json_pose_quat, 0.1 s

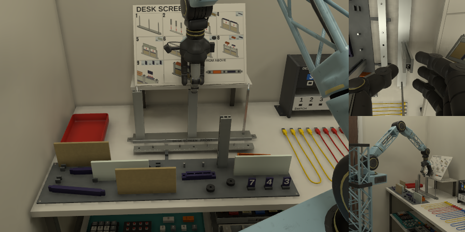R 828 -108 237, 9 -4 -100, 90 -42 9, 36, tips 0 -28 176, 30 23 177, 0 31 178, -30 23 177. Base. Camera -116 449 761, 76 -39 -52, -46 -89 -1
{"arm": {"position": [0.828, -0.108, 0.237], "rotation": [0.039, 0.843, 0.536, 0.027], "gripper": 0.036, "thumb": [0.000, -0.028, 0.176], "index": [0.030, 0.023, 0.177], "middle": [0.000, 0.031, 0.178], "ring": [-0.030, 0.023, 0.177]}, "base": [0.000, 0.000, 0.000]}

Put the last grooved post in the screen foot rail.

{"arm": {"position": [0.804, -0.109, 0.256], "rotation": [0.038, 0.843, 0.536, 0.025], "gripper": 0.040, "thumb": [0.000, -0.032, 0.176], "index": [0.030, 0.029, 0.178], "ring": [-0.030, 0.028, 0.178]}}
